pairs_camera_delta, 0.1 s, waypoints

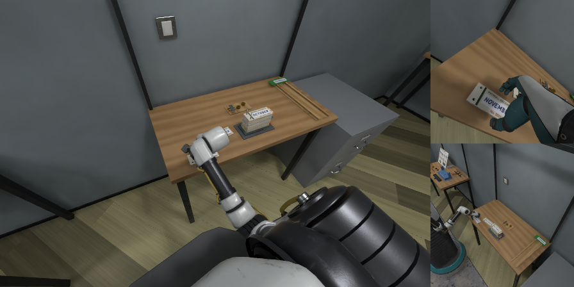R -51 39 775, -1 64 77, -36 -72 59, 64, tips 16 7 125, 24 86 126, 7 86 126, -10 41 66, -21 39 60. Base. Head -34 49. Camera 662, 1 -64 -77

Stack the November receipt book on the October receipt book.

position x=-4 y=+13 z=+21 grip=-2 thumb thumb_x=-1 thumb_y=+3 thumb_z=+0 index index_x=+0 index_y=-2 index_z=+0 middle middle_x=+0 middle_y=-2 middle_z=+0 ring ring_x=+0 ring_y=+0 ring_z=+0 little little_x=-1 little_y=+0 little_z=-1 | base forward=+0 left=+0 turn_left=+0.0 | head pan=+0.1 tilt=+0.0
